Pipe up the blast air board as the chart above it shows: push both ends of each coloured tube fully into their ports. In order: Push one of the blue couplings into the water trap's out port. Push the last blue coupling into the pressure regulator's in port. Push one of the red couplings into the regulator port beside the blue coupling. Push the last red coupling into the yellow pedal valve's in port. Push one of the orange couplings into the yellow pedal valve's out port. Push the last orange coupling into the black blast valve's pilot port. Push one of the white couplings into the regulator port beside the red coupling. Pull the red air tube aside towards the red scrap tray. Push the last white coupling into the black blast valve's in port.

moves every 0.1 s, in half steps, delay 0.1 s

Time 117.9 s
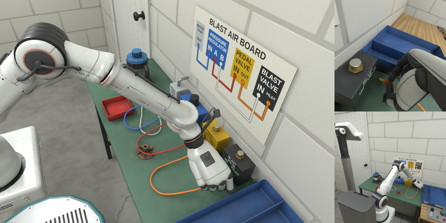C542 R550688367527595513543500410000t525552654i526578656m509564589r485561580l469560572e433565373

R502500501t500504498
R509500505497496501500m500500501r500500501
R516498510496494505500r500500501l501499501
R517498511498494506500
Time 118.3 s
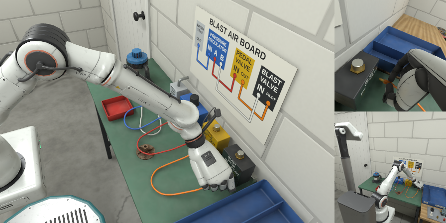C542 R551688368526596513544500410000t525552654i526578657m509564589r486561580l469560572e434566373

R516498508498496506500
R511498504t500505498
R509498505t500504498
R509498503
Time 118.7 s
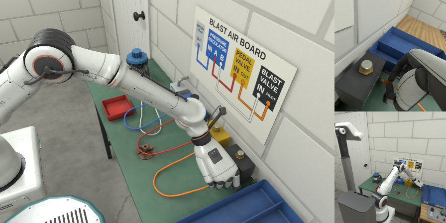C542 R554688370522597512546500411000t525552654i526578657m509564590r486561580l469559573e436569374

R509498503
R503498503
R499498502
Rt501505498
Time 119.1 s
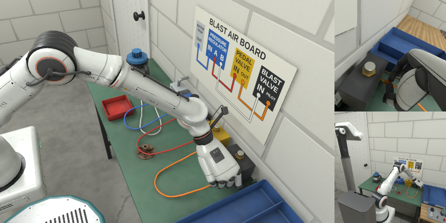C542 R556688370522597512546500411000t525552654i526578657m509564590r486561580l469559573e437570374

Rt501506497i501495497r500500499
Ri501494497
R501498503i501495498m500500499l500501499
R503498503t501505498
Rt501504498i501496498
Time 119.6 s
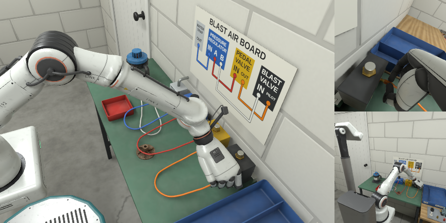C542 R556688370522597512546500411000t524552654i526578657m509564589r486561580l469559572e437570374

Ri500497498m500500501l501500501
Rt501503499m500500502r500500501l501499501
Ri500497499m500499503r500499502l501499502
Rt501505498i501495498m500499504r500499503l501499503
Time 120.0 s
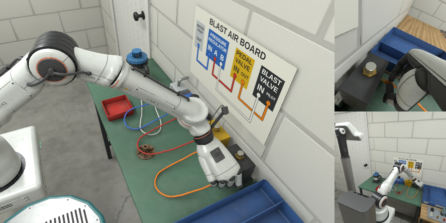C542 R556688371522597512546500411000t524552654i526579657m509564590r486561580l469559573e437571374

R501496503t503515492i503486492m500499504r500499503l501499503
Rt504525485i505476484m500500502
R505496504t505530481i506472480m500501498r500500499l501500499
R508496507t505530481i506471479m500501497r500501497l500501498
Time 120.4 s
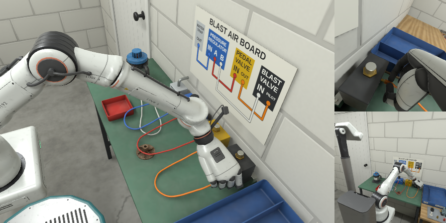C542 R557688371522597512546500411000t524553654i527578657m509563594r486560584l469558576e437571374

R513496511t505531481i506471479m500501497l500501497
R516496514t506531481m500500498r499501497l500501498
R513498516494498498500m500500498
R515496518489498494500
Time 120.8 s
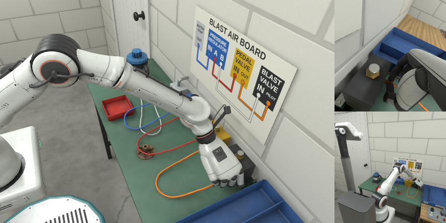C542 R558688371522597511546500411000t524553654i526578657m509564590r486561580l469559573e439572375

R516494521488498493500
R515494523486498493500
R515496523486496493500
R516500521486496493500
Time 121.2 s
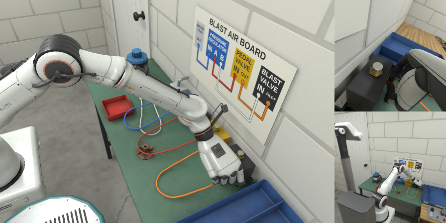C542 R559688372526596502545490411000t521554654i526579657m509564589r485561580l469559572e439574378

R515500518486498493500
R512498515488498493500
R513496516
R513494517496496499500
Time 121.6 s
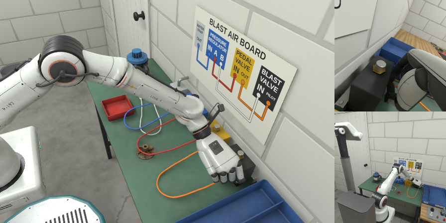C542 R560688372531595494544480413000t522554654i526579657m509564589r485561580l469559572e440576381

hold
hold
R505496508t507527484i506472481m500501499r500501499l500501499
R499498502t506523487i505476485m500501498r500502498l500501498
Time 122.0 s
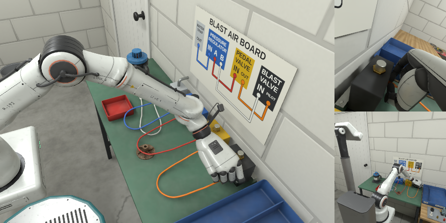C542 R560688372531595494544480413000t522554654i526579657m509564589r485561580l469559572e440576381

R496498499t505519490i504480488m500501497r500501497l500501498
R496498501t504515492i503484490m500501496r500501497l500501498
Rt503511494i502488493r500501497l500501498
R495500502t503506497i502492496m500501498r499502498
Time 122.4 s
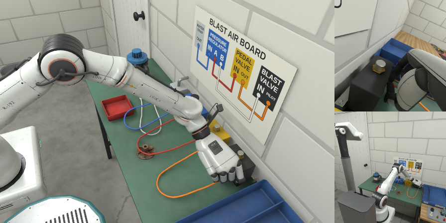C542 R560688372531595494545480413000t522553655i526579657m509565585r486562577l468561570e439575381

Rt502504498i501494497m500500501r499501500l501500501
Rt502503499i501495498m500499503r500500502l501499502
Rt501502499i500497499
R496500501t500501500i500499500m500500499r500500499l500500499
Rt499500500i500501500m500501497
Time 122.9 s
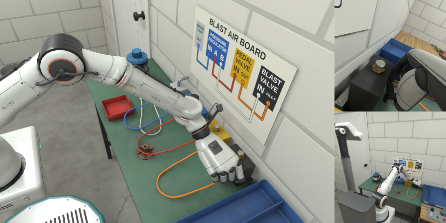C542 R560688372531595494546479413000t523553655i526579657m509565587r486562578l468561571e439575380

R496500501t500499500
Rt500498500i500502500r500500499
Rt500497500i500502500
Rt500494500i499506500m500498506r500497503l500500503
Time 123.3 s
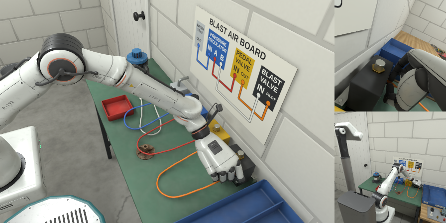C542 R559688372531595494546479414000t523552655i526581658m509566584r486562576l467561569e439575380

Rt501495500i499508499m500496510r500497508l502497508
Ri499506499m500497514r500497511l503495508
Ri500502500m499501510r500499506l502496509
Ri500499500m499500509r500499508l500500505
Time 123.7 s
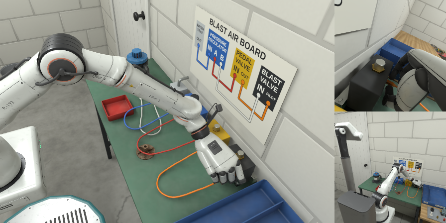C542 R559688372531595494546479414007t524546655i525589657m509562595r486558584l469557576e439575381

R498494499m500499505r500499507l500501504
R497490497m500499505l501500502
R494484493508500501500l501499503
R488476491515502501500
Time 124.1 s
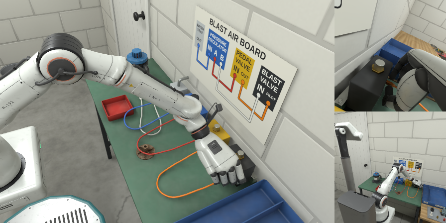C542 R559687372531595494546479414008t524546655i525588657m509561604r486557593l469557582e439574380

R483468487522504499500t501500500
R478468484523504500500
R478468484523502502500
R480470486519502501500
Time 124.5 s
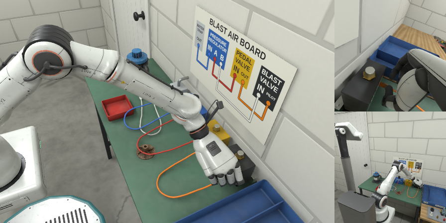C542 R556682370531595506544492411008t524545655i525588657m509561605r486557593l469556584e434567376

R488482491511500500500
R494494498
hold
hold
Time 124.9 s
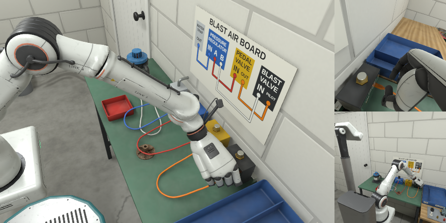C542 R554678369531594515543500410008t525545655i525588657m509561605r486557594l469556584e431562372

R476484514499496502500t500498500i500501500
R452470532499492504500
R438464552497486503500
R434470565497480503500
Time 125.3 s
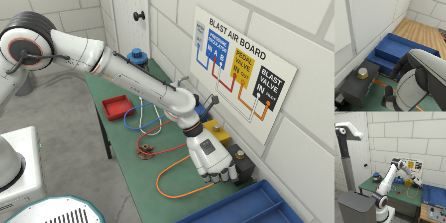C542 R549675372530594515546500411010t524544655i525589657m509561605r486557594l469556584e426558373

R432476575499478504500
R432480580499478504500
R436486583499476504500
R437488584499476504500
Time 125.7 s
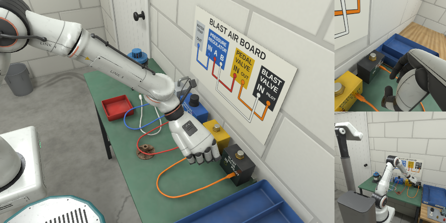C542 R534670388526595517559499419010t524544655i525589657m509562605r486557594l469556584e415549376

R439490584499476504500
R439492584499474504500
R439494584499474504500
R441494587499474504500
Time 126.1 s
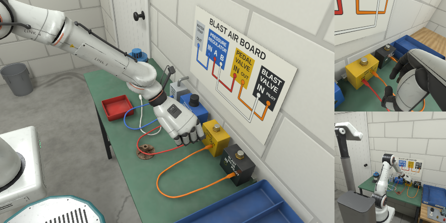C542 R521668406521596519572498431010t524544655i525589657m509562605r486557594l469556584e406545379

R442496588499474504500
R441498587499474502500
R441502587499472502500
R442502588499472502500
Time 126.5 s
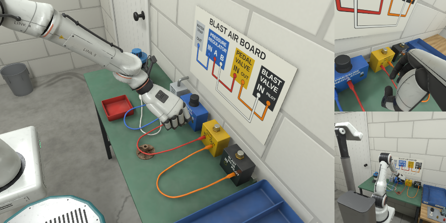C542 R508667425516596521584498446010t524544655i525589657m509562605r486557594l469556584e400543382

R444502588499474502500
R444506588499474502500
R445510586499474502500
R444512588499472502500
